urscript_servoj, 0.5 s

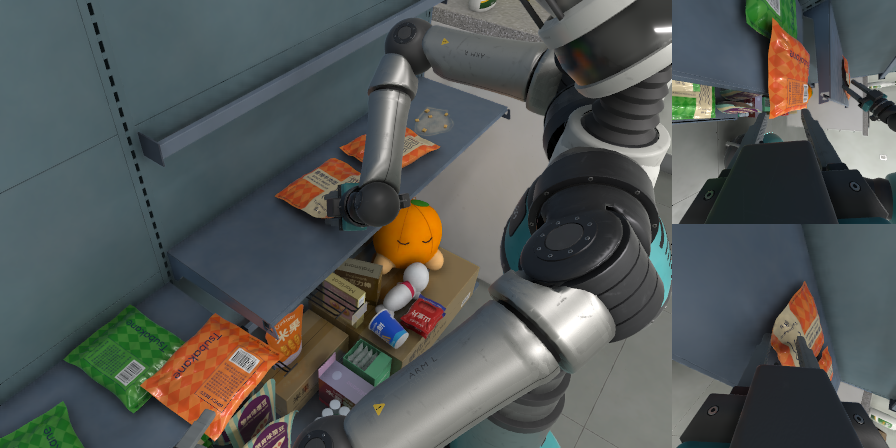R joints 91 21 -130 117 -135 99 -103, 406 -170 106, 54 -54 -65, 27 -62 74, 36. L joints 49 45 -71 25 145 -88 -43, 427 295 46, 13 -86 -49, -9 -51 86, 50. Torso joints 172. Camera 125 575 799, 25 -69 -68, -94 -35 1
servoj([1.5826, 0.3708, -2.2614, 2.0405, -2.3568, 1.7239, -1.8010]) # right
rq_move(141) # right
servoj([0.8631, 0.7938, -1.2387, 0.4419, 2.5385, -1.5320, -0.7443]) # left
rq_move(96) # left
set_torso([0.172])

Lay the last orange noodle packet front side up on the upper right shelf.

servoj([1.6626, 0.4497, -2.1687, 2.2156, -2.2550, 1.7828, -1.7375]) # right
servoj([0.7300, 0.7829, -1.0565, 0.5700, 2.4323, -1.4041, -0.6958]) # left
